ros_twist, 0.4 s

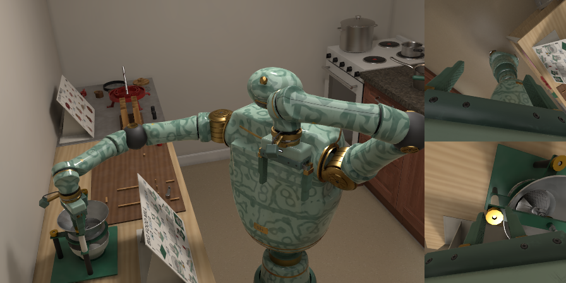R 568 -444 218, 0 0 -100, -16 -99 0, 37. L 356 233 544, 7 0 -100, 0 -100 0, 110. Base. Camera 1124 762 1168, -63 -62 -47, -68 73 -6

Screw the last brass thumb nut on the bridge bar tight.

right_twist: {linear: {x: -0.001, y: 0.000, z: -0.001}, angular: {x: -0.01, y: 0.00, z: 2.23}}
right_gripper: {position: 0.037}
left_twist: {linear: {x: 0.000, y: 0.000, z: 0.000}, angular: {x: 0.00, y: 0.00, z: 0.00}}
left_gripper: {position: 0.110}
cmd_vel: {linear: {x: 0.000, y: 0.000}, angular: {z: 0.000}}
